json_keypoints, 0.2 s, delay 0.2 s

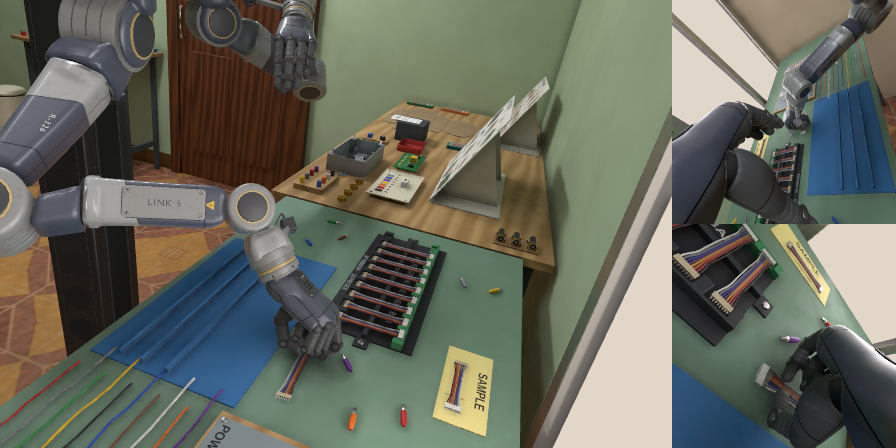R 433 -357 0, -3 -20 -98, 99 -16 0, 3, tips 18 33 107, 19 58 107, 7 45 63, -10 43 57, -22 41 52. L 289 22 317, 4 -25 -97, -17 95 -26, 96, tips 15 12 123, 21 -106 124, 4 -106 125, -13 -107 122, -28 -104 102. Base. Camera 487 -895 490, -6 90 -44, 98 12 12
{"right": {"points": [437.2, -332.1, 117.9, 421.8, -354.7, 0.4, 444.8, -358.5, 0.5], "thumb": [18.1, 32.9, 106.9], "index": [18.7, 57.8, 107.4], "middle": [6.8, 44.6, 63.4], "ring": [-10.1, 42.5, 57.0], "little": [-22.1, 41.5, 51.7]}, "left": {"points": [284.1, 52.7, 433.3, 279.4, 77.4, 302.4, 298.6, -33.0, 332.3], "thumb": [15.1, 12.0, 123.1], "index": [21.1, -105.7, 124.2], "middle": [4.0, -106.2, 125.3], "ring": [-12.5, -106.9, 121.5], "little": [-28.1, -104.4, 102.2]}, "base": [0.0, 0.0, 0.000]}

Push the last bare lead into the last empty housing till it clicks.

{"right": {"points": [437.9, -330.3, 118.1, 424.0, -353.1, 0.7, 443.8, -356.4, 0.7], "thumb": [17.8, 36.7, 105.2], "index": [18.7, 53.5, 105.0], "middle": [6.7, 44.6, 63.3], "ring": [-10.2, 42.6, 56.9], "little": [-21.0, 41.5, 51.9]}, "left": {"points": [284.4, 52.8, 433.2, 279.7, 77.5, 302.3, 298.9, -32.9, 332.3]}}
